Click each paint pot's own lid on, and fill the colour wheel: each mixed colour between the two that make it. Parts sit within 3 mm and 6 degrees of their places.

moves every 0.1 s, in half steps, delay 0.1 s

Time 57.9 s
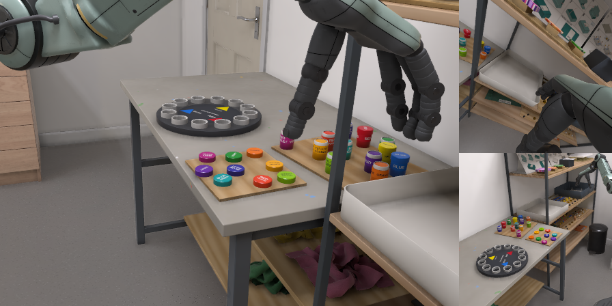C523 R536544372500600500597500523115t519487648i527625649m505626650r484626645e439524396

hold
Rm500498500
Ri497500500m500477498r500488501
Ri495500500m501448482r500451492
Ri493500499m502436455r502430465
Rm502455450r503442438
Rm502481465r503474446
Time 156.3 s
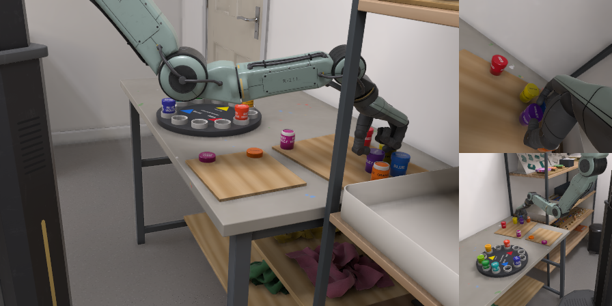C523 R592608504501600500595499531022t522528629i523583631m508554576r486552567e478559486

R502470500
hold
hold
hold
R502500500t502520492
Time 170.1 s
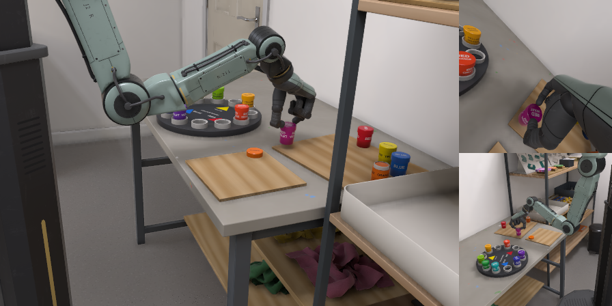C523 R543604538500600500577500564021t523528629i523583631m508554575r487552566e445575491

R451480523500496500500
R421472537500494500500
R410476542500494500500t500509497i502490496m500500501r500500501
R407482546500494502500t500511496i502488495
R409486546500494502500t500513495i502486494
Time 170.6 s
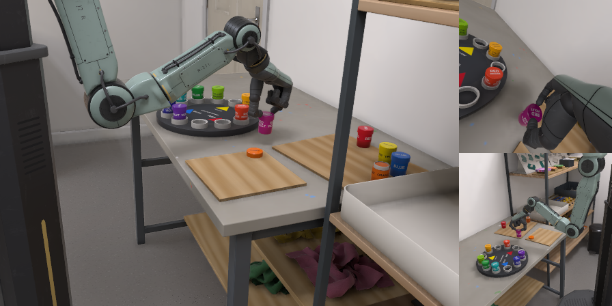C523 R521598549501600499574500568021t523528629i523583631m508554576r487552567e433577490

R409488544501494502500t500515494i503485493
R407490544501492502500t500517494i503483492
R407492546500492502500t501518493i504481491
R407496546500494502500
R407500544501494502500
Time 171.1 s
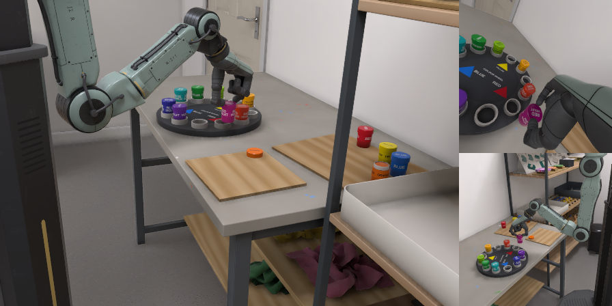C523 R497596559501600499570500572021t522528629i524583631m508554576r487552567e421578486

R409506544502494500500
R423508537502494500500
R459504519
hold
hold
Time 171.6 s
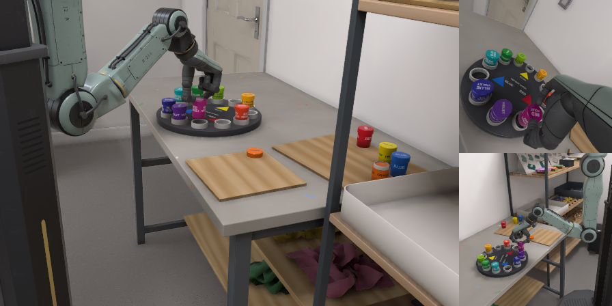C523 R482597566501600500567499574021t522528629i524583631m508554576r487552567e416578481

hold
hold
R500502500
R500518500
R502532500
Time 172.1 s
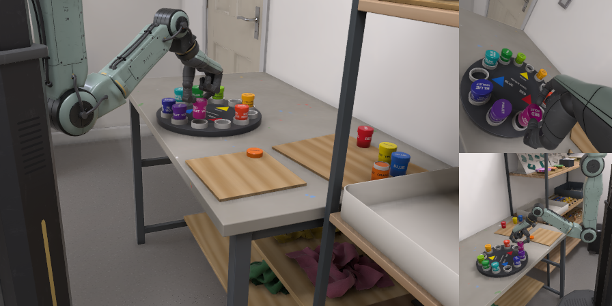C523 R482600566500600500567500574021t522528629i524583631m508554576r487552567e416578481

R500534500
R500528500
R500516502500500500500
hold
hold
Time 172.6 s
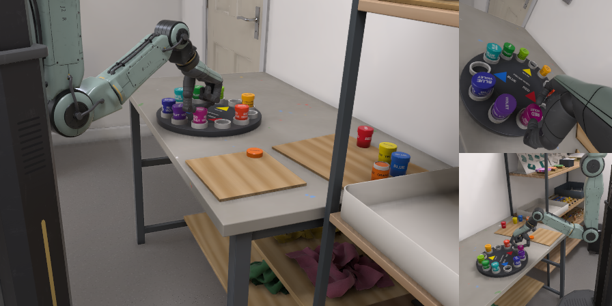C523 R482604567500600500567500574021t522528629i524583631m508554576r487552567e415578479

Rt501514495i501486494
Rt500505498i500495498
Rt500499500i501500500
Ri501501500
Rt500498500
Ri500502500
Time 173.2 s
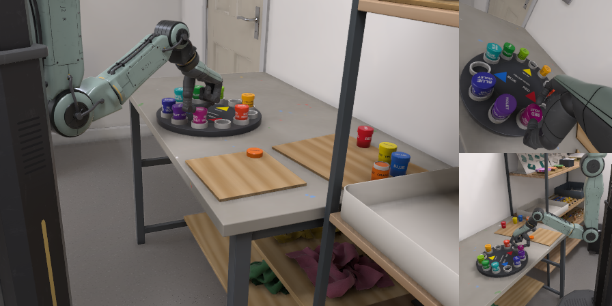C523 R482604567500600500567500574023t522527629i524584631m508554576r487552567e415578479

Rt500496500i500504500
Rt499494502i498509501m500499504r500498503
Rt499496502i498507502m500500507r500497507
Rt499498501i498503501m500500507r500497508
R503498495500502500500m500500507r500498507
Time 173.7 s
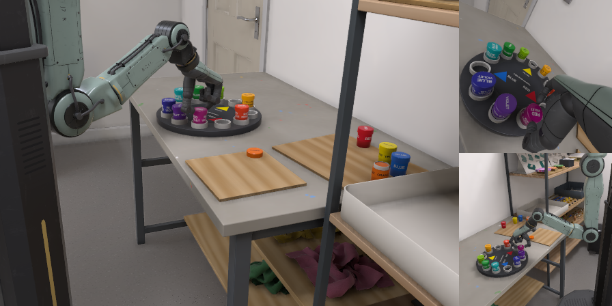C523 R482605567500600500567500574032t521521631i522592632m508553582r487549574e415578479

R526486467500510500500m500499506r500499505
R552478438500520500500m500499505
R566490421500526500500r500500502
R569508416498526500500
R569518416498526500500
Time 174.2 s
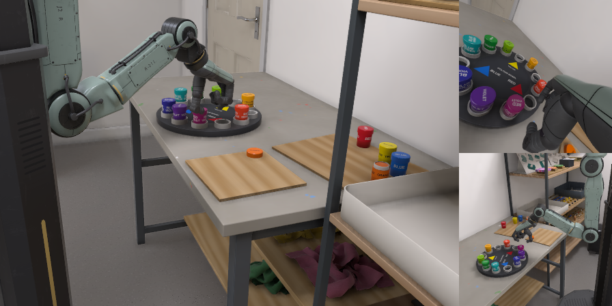C523 R494602553500600501578500563032t521521631i522591632m508552589r487548579e413578479

R569522416498526500500
R571526416499526498500
R571530418499526498500
R566536419498526500500
R560538428498524500500
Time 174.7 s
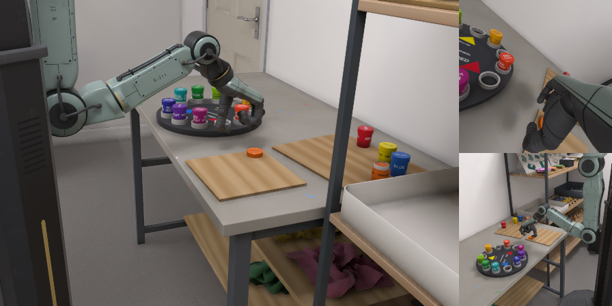C523 R513609530499600501591500542032t521521631i522591632m508552589r487548579e413578481

R537526455499514498500
hold
hold
hold
R502500500
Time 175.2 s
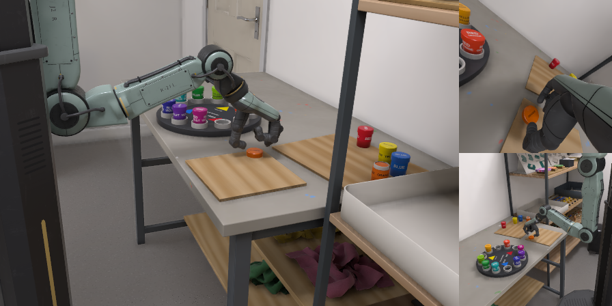C523 R520614523500600500594500534032t521521631i522591632m508552589r487548579e414578482

hold
R502508500
R500524500
R500526500
R500514500
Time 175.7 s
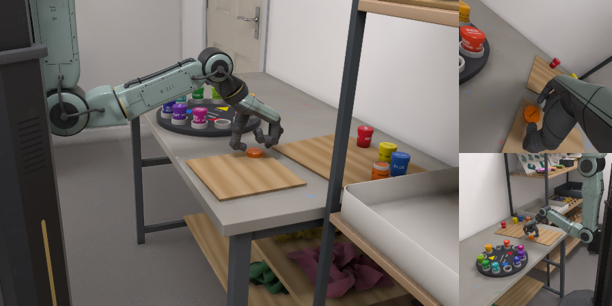C523 R520617522500600500594500534032t521521631i522591632m508552589r487548579e414578482

hold
hold
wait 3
R498498501
hold
R500500500
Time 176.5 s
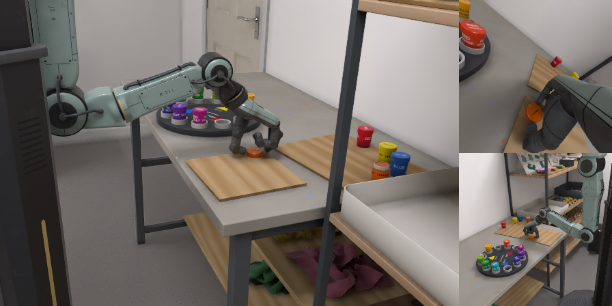C523 R520618523500600500594500534032t521521631i522591632m508552589r487548579e413578482

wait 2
Rt501504498i501496498
Rt501505498i501495498
hold
Ri500496500
Rt500501500i500495500
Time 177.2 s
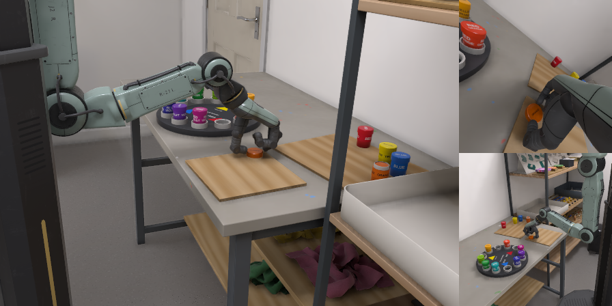C523 R520618523500600500594500534025t522526629i522587630m508552589r487548579e413578482

Rt500502500i500495500
Rt500504500i500495500
Rt500500499i500499500
Rt501506498i501494498m500500499r500501499
Rt501513496i502488495m500500496r500500497
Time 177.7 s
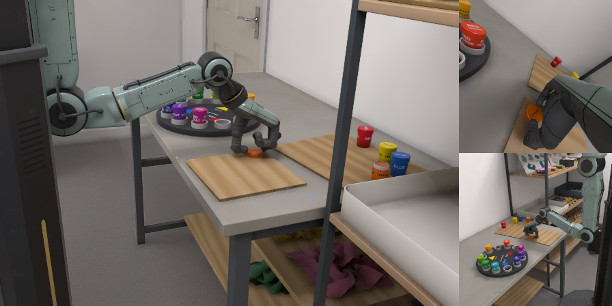C523 R520617523500600500594500534022t522527629i523582631m508552589r487548579e413578482

Rt502518494i503483492r500500496
Rm500500496
R519490490500506500500t501519493i503481492m500500496r500500497
R554472472500514500500m500500496r500500497
R580462457500518500500m500500496r500500497
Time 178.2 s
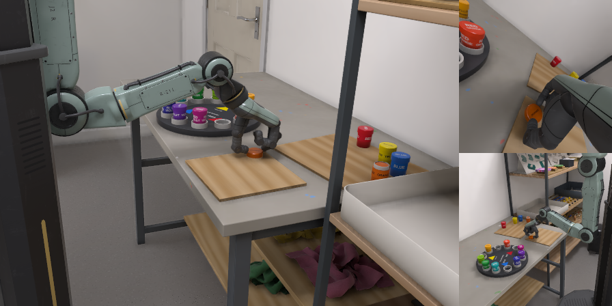C523 R525615520500600500595500530021t523527630i523582631m508552582r487548574e418578483

R589466453498520500500m500500496r500501497
R590470451498520500500m500500496r500501497
R590472451500520500500
R590472451500518500500m500501498r500501497
R592474452498518500500
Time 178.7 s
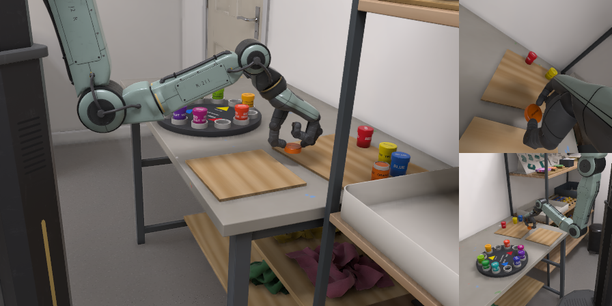C523 R548607508499600501599501513021t523527630i523582631m508552577r487549570e441576487

R592476452499520498500
R590478451499520498500m500501499r500502499
R589480453499520498500
R592480452499520498500
R592486452498520500500
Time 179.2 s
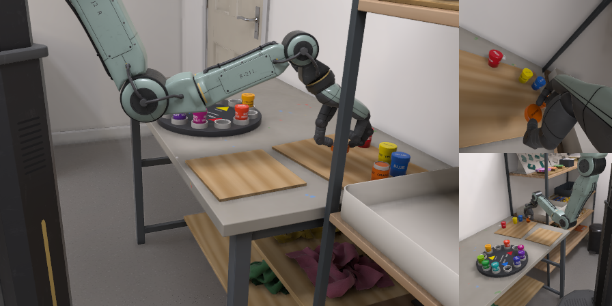C523 R574601495499600500600501495022t523527630i523582631m508554576r487552567e464568486

R592494452498520500500
R568498465499514498500
R531500483
hold
hold
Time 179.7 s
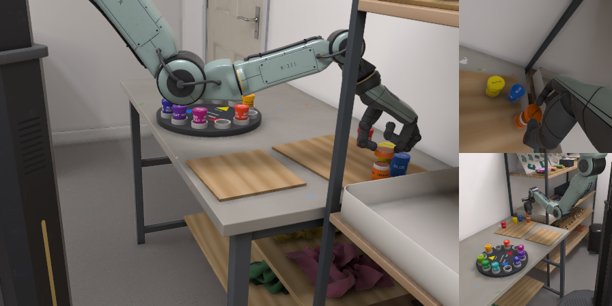C523 R591600486499600500598501483022t523527630i523582631m508554576r487552567e477560485

R499500504500500498500
R500512502
R500534500
R498540500
R498532500
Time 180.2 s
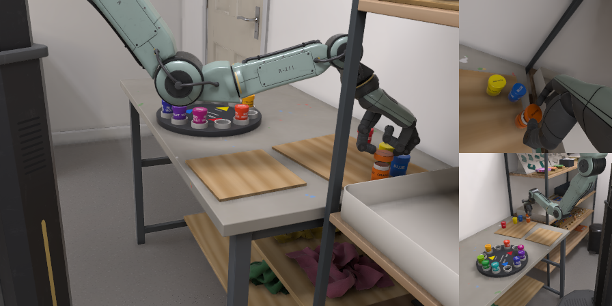C523 R591605486500600500598500483022t523527630i523582631m508554576r487552567e475561485

R498526500
R498528501
R496536501
R494544501
R494548501
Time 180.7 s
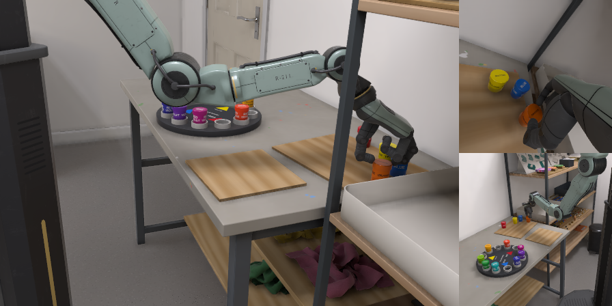C523 R591608487502600500598498483022t523528628i523583630m508554576r487552567e474561485

hold
R496524499
R500488500
R502470500
R502472500
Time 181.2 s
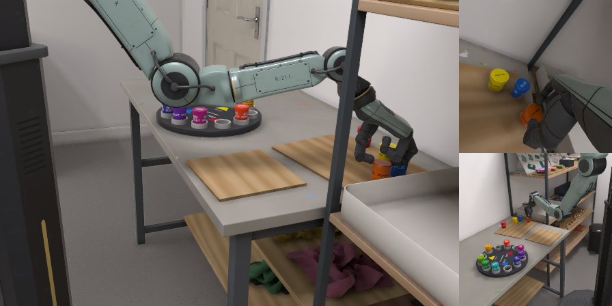C523 R591606486500600500598500483022t523528629i523582631m508554576r487552567e475561485

hold
hold
hold
R502500500
hold
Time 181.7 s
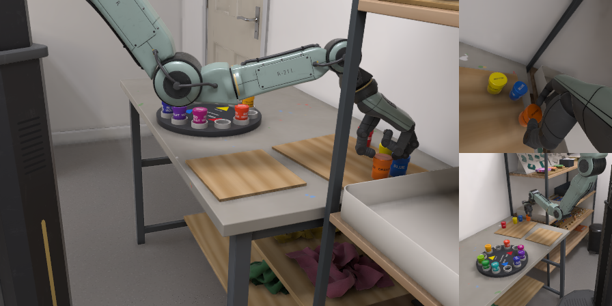C523 R591604486500600500598500483022t523527630i523582631m508554576r487552567e475561485

hold
hold
R477496538500494500500
R451492577500488500500
R442490591500484500500
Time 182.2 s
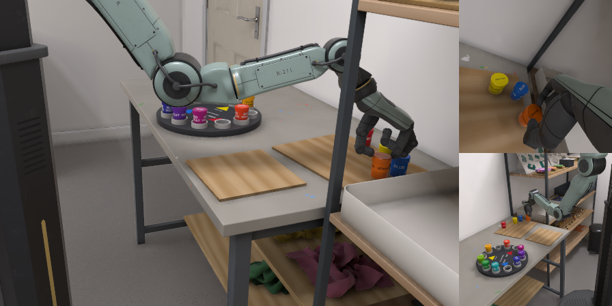C523 R585603494500600500599500487022t523527630i523582631m508554576r487552567e471564487

R442490591500484500500
R442492589500484500500
R444494588501484502500
R444492588501484502500
R444490590500484500500
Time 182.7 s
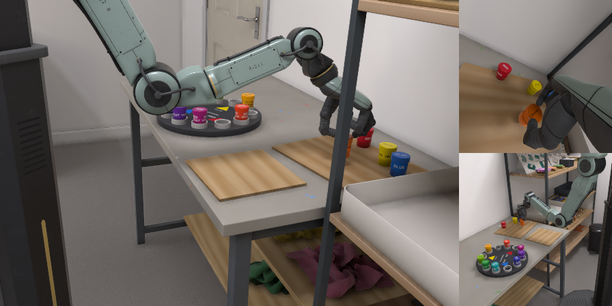C523 R569600519501600500600499502022t523527630i523582631m508554576r487552567e459569494

R442492589500484500500
R442492589501484502500
R444492590501484502500
R444492588501484502500
R444494588501484502500
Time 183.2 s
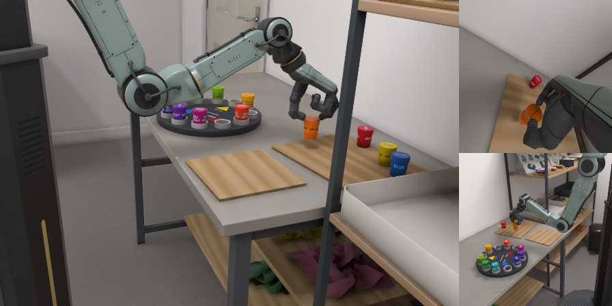C523 R553598543500600500599500517022t523527630i523582631m508554576r487552567e451572499

R444494590502484500500
R444492590500484500500
R444494588500484500500
R444494588502484500500
R444494588501484502500
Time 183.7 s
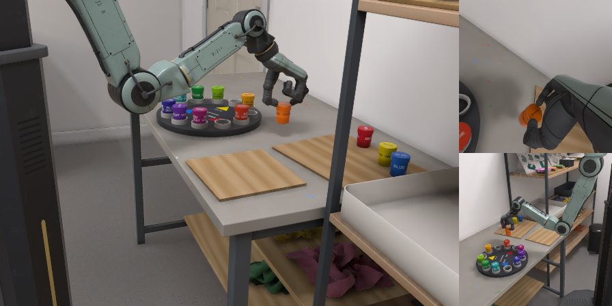C523 R537596568501600500595499532022t523527630i523582631m508554576r487552567e446572505

R444496588501484502500
R444498588502486500500
R444502588500486500500
R448506580500484500500
R468506548
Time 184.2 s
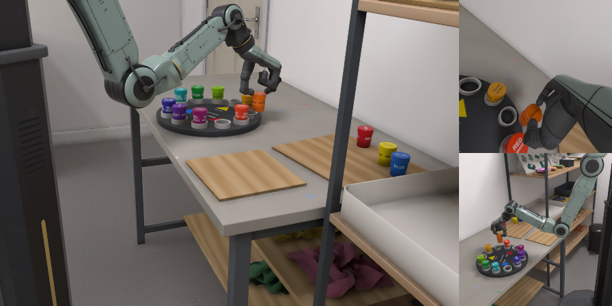C523 R521597591501600499589500545022t523527630i523582631m508554576r487552567e444571513

R490502514
hold
hold
hold
hold
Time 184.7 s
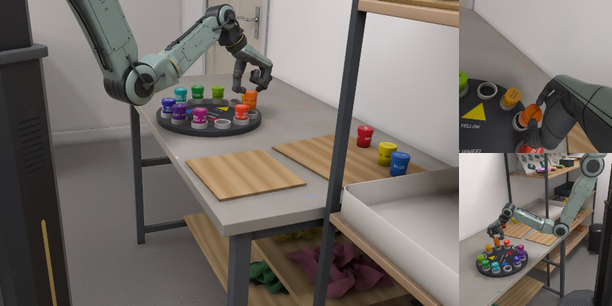C523 R520597593501600500589500546022t523527630i523582631m508554576r487552567e443571513

R500516500
R502532500
R502536500501498502500
R500528500
R500516498500500500500
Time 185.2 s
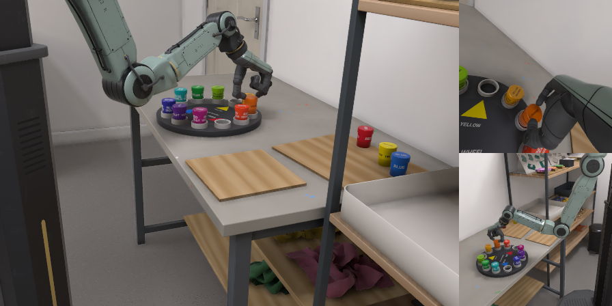C523 R520604593499600500588500547022t523527630i523582631m508554576r487552567e442571512

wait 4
Rt501510496i502491496
Rt499500500i500499500
Rt500499500i500501500
hold
Rt500498500i500502500
Rt500498500
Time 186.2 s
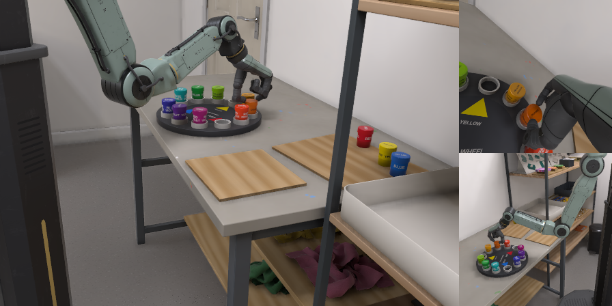C523 R520604593500600500588500547024t523526630i523584631m508554576r487552567e442571512

Rt500495500i499506500m500500501r500500501
Rt499494503i499508501m500499506r500498505
Rt499497502i499506501m500499507r500499506
Rt499500500m500500507r500499506
R513488487m500500507r500499506
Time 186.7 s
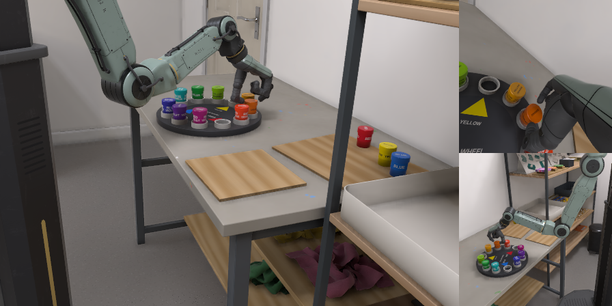C523 R520604593500600500588500547032t522521631i521591632m508553584r487550574e442571512

R537464464500502500500m500499506r500498505
R558456444m500499504r500498504
R569470432500502500500m500500502
R575484427m500500501
R577490426r500500501
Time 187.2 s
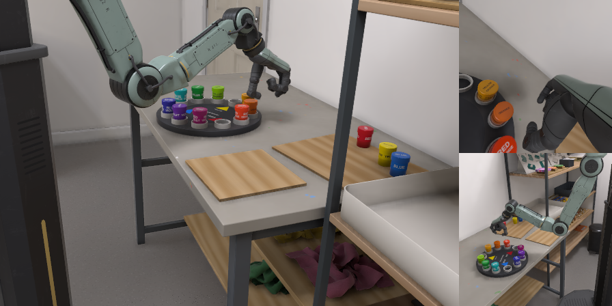C523 R536596578500600501589500546031t521522630i521591632m508553589r487548579e449570509

R575494425500502500500
R575498425
R575500427499502498500
R575502427499504498500
R575502427
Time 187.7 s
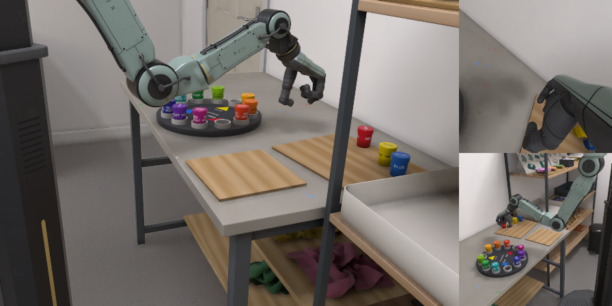C523 R557596558500600500590500544031t521522630i521591632m508552589r487548580e460567504

R575504425500502500500
R575506425
R575506425500502498500
R575508427
R575508427499502498500
